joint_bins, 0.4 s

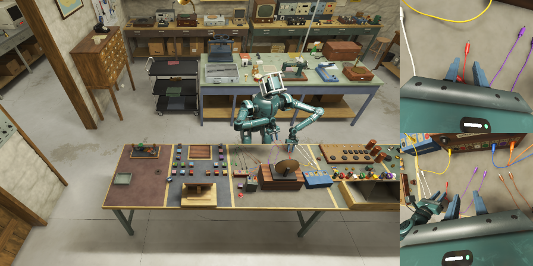R joints 101 39 -86 127 -101 83 93, 407 -71 1054, 41 18 -90, 0 -98 -20, 31. L joints 92 46 -123 125 -147 54 84, 438 135 859, 53 -20 -82, -34 -94 1, 31. Torso joints 394. Base. Camera 1551 -1059 2500, -69 16 -71, 25 97 -2

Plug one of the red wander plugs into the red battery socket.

128 128 128 128 128 128 128 71 121 120 130 112 128 121 126 73 128 128 128 128
